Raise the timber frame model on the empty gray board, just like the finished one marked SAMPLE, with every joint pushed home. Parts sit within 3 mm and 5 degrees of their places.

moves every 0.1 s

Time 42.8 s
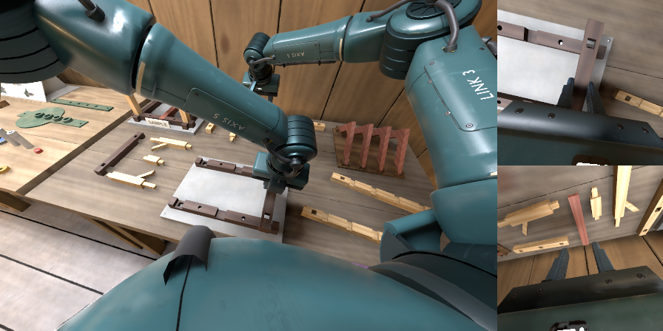C548 R513577399512588545403500525044e562513325 L517594315498597526596509475023e455500290 E485548

L502513500499500500500e498519510
L500508500e498513507
L500508500e498511505
L500510499e499512505
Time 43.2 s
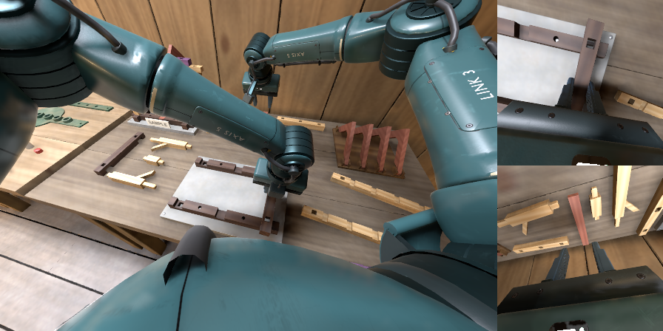C548 R513577399512588545403500525044e562512325 L517598315498597526596509475023e454506293 E485548

L500507500e500508503
hold
hold
hold
L500504500e500505502
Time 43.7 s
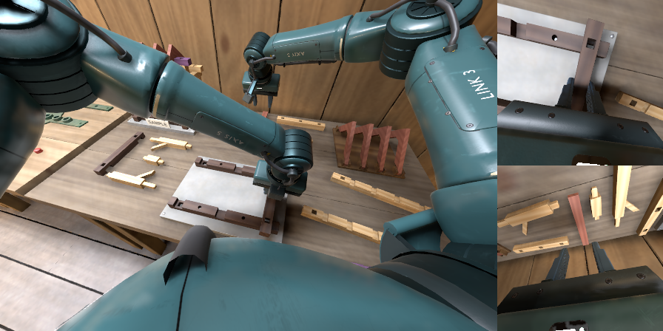C548 R513577399512588545403500525044e562512325 L517600315498597526596509475023e454508294 E485548

L500507500501500500500e499509504
L501506500e499510504
L502503499e498508503
L503503499e499509503
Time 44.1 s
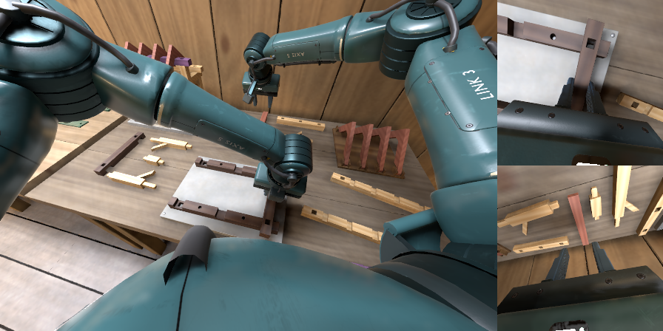C548 R513577399512588546403500525044e562513325 L517601315497596527596510475023e453512295 E485548

L503502499e499509503
L503502499e497511504
Le497509503
L502503499499500496500
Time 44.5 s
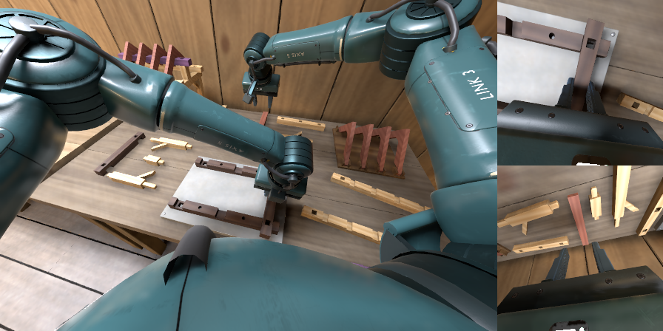C548 R513577399512588545403500525044e562513325 L518602315497596527596510475023e452515296 E485548

L502504499498500494500
L502503498
L502501499499500498500
L502501499
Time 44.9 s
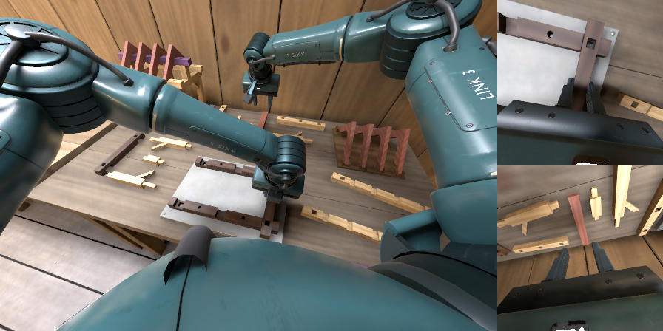C548 R513577399512588545403500525044e562513325 L518603315502597525597504475023e449517297 E485548

hold
L501501499500500499515
L501504499500500498500
L500506499499500497500
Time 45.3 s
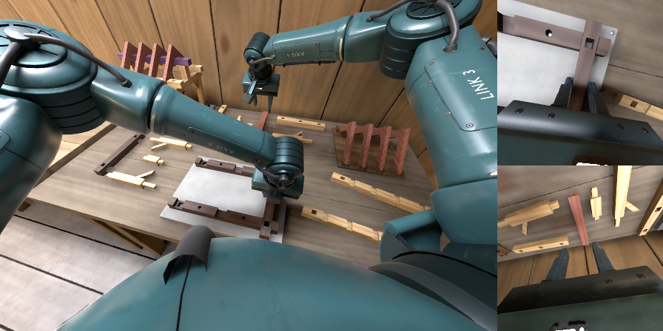C548 R513577399512588545403500525044e562513325 L518604314504597525597502474035e448517297 E485548

L499504500499500497500
hold
hold
hold
hold
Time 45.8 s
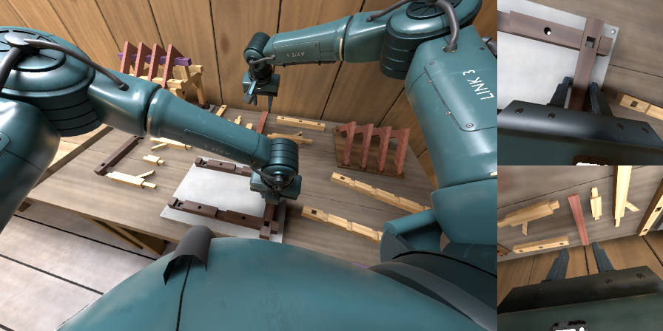C548 R513577399512588545403500525044e562513325 L518605314507597524597499474038e446518298 E485548

R500504500 L499495500
R499509499 L499489499
R499519498 L499479497
R499526497 L498472497
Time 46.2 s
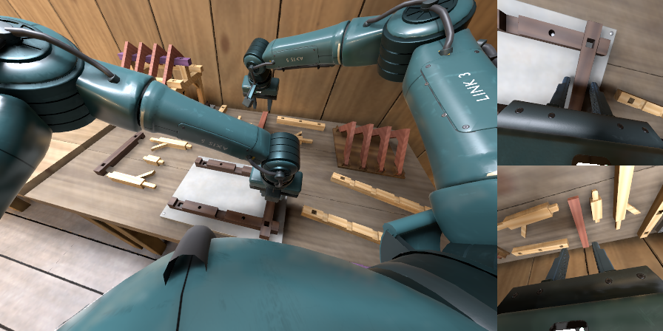C548 R513581398512588546403500525044e562514325 L517600314507597524597500475038e445515297 E485548

R500531498 L490473500
R500529501 L480478505501500500506
R500521503 L467483510502500499500
R501512503 L456484515502500499500
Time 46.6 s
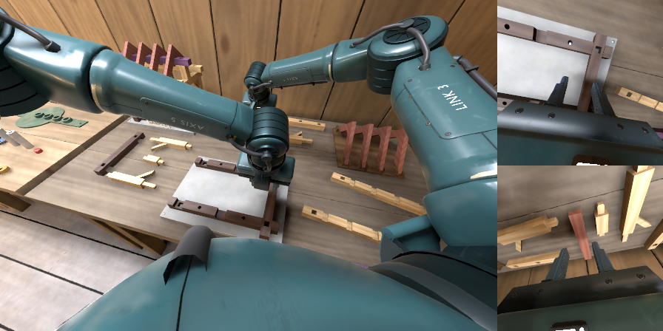C548 R513593398512588545403500525044e560520327 L509590316507596526597500474044e435509294 E485548

R500505501 L451486517502500500500
R500502500 L450487517502500500500
L449488518502500500500
L450490518502500500500
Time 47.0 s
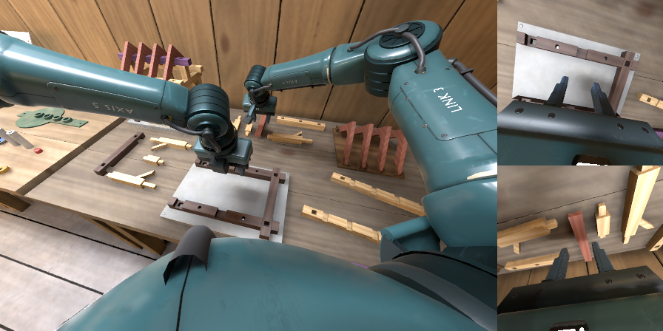C548 R513594399512588545403500525044e560521327 L487584323508595529597500474044e414507288 E485548

L449491518503500500500e460499478
L449491518503500499500e463500476
L450491518502500499500
L449492518502499500500
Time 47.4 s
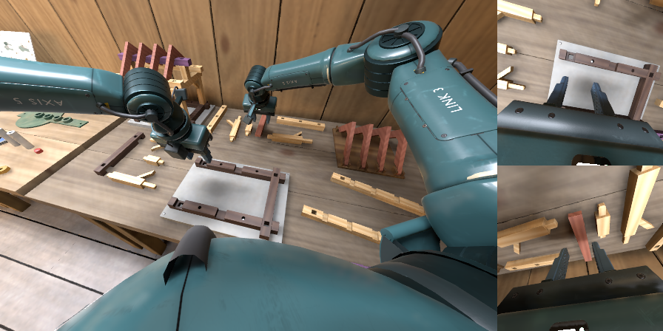C548 R513595399512588545403500525044e560521327 L465580332509594532597499474044e397508278 E485548

L449493518502499500500
L448493519503500500500
L449494519503500500500
L449494518502500500500
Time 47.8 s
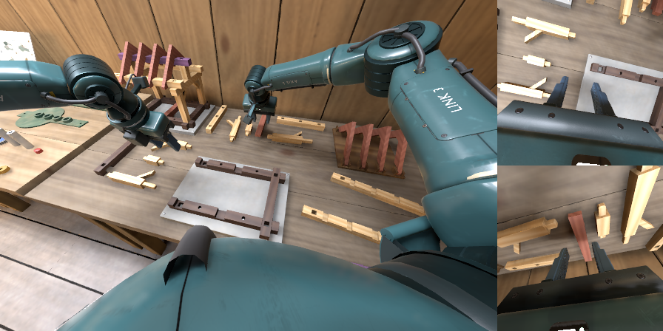C548 R513594399512588545403500525044e560521327 L443577340510593536597500474044e385513268 E485548

L449494518502500499500e485506482
L449495518503500499500e487507484
L449495519503500500500
L449496519503500500500
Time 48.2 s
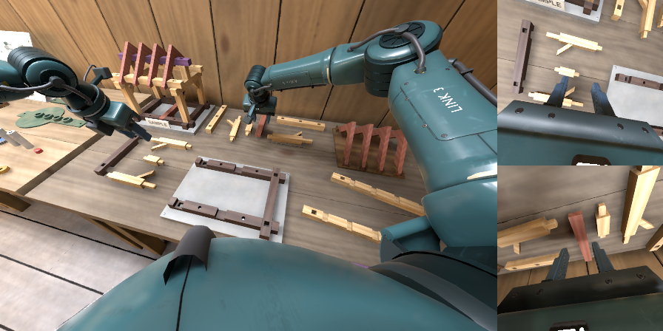C548 R513594399512588545403500525044e560521327 L421575348511591539597499474044e379516261 E485548

L449496519
L449498518502500500500
L449499519503500500500
L449501518503499500500
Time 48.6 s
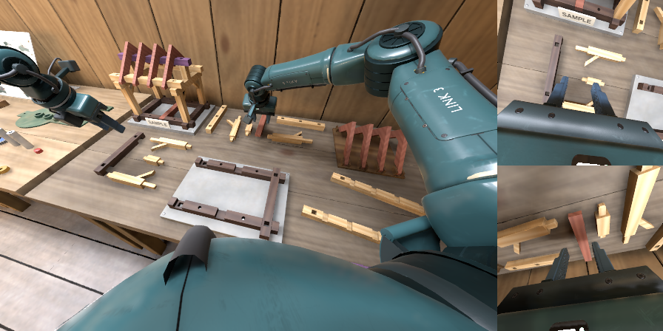C548 R513594399512588545403500525044e560521327 L398574356511590542597500474044e377521260 E485548

L455503516503500500500
L464506513502500500500
L476507509
L487507505501500500500
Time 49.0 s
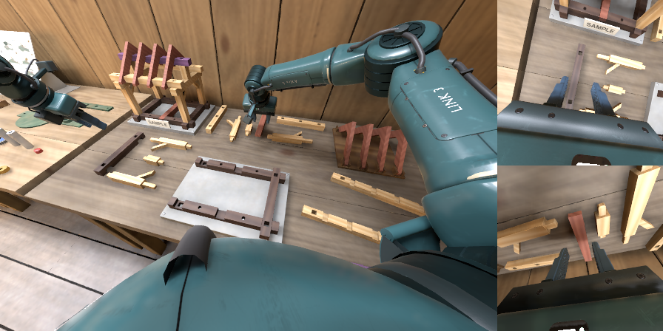C548 R513594399512588545403500525044e560521327 L382576362512589544597500475044e378525262 E485548

L495504502
hold
hold
hold
hold
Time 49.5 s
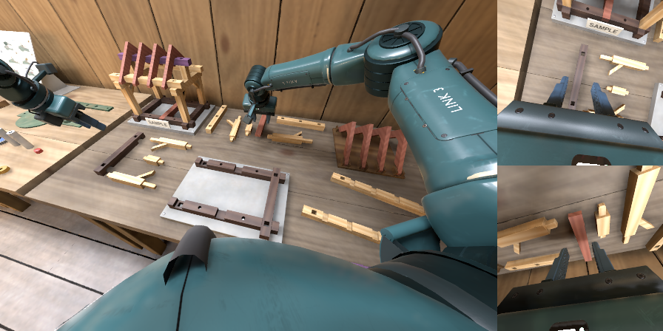C548 R513594399512588545403500525044e560521327 L381577363512588545597500474044e378526263 E485548

R500509505500499500500
R500517511
R500523515
R500525515
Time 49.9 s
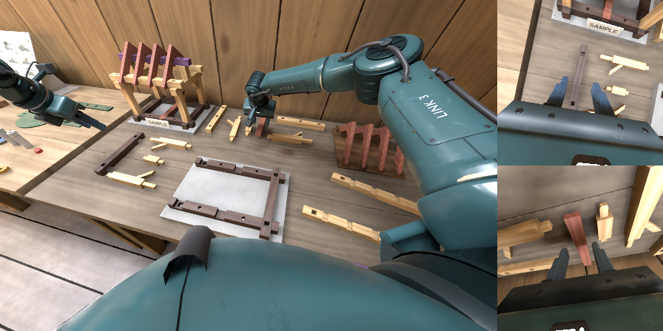C548 R513601403512588545403500524044e557526328 L381577363512588545597500474044e378526263 E485548

R502522511
R502515508501499501460
R501507504501500501460
R501502502500500500460
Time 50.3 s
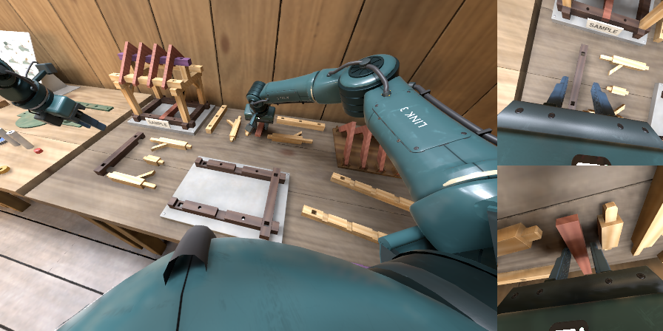C548 R513608406511588546403499524033e555532329 L381577363512588545597500474044e378526263 E485548

R500501500500500500467
R500500500500500500500
hold
hold
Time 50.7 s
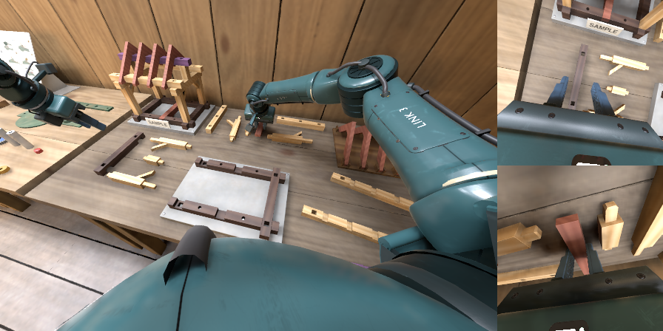C548 R514608406511588546403500524023e555532329 L381577363512588545597500474044e378526263 E485548

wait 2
R500496500
R500491499
R499484497e502486499
R497480492
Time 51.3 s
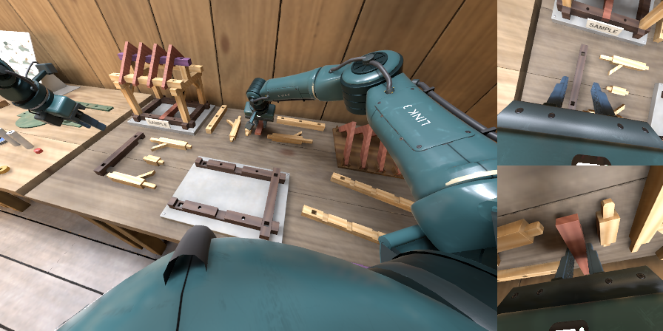C548 R513604406511588546403499524023e555529329 L381577363512588545597500474044e378526263 E485548

R495480483500500501500
R492483472
R488485462500500501500e518483495
R486486454500500501500e518486495
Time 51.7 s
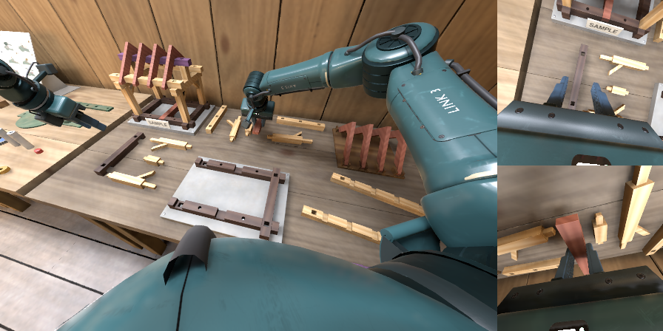C548 R510597394510588546403498524023e561521327 L381577363512588545597500474044e378526263 E485548

R485488452500501501500
R485489452500501501500
R485491451500500502500
R485493450
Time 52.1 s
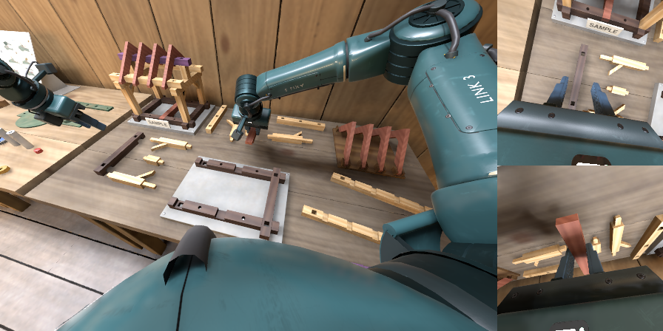C548 R503591373508588547403496524023e565514325 L381577363512588545597500474044e378526263 E485548

R485494450500500501500
R484495451500500501500
R484496450500500502500
R484497451e484489498
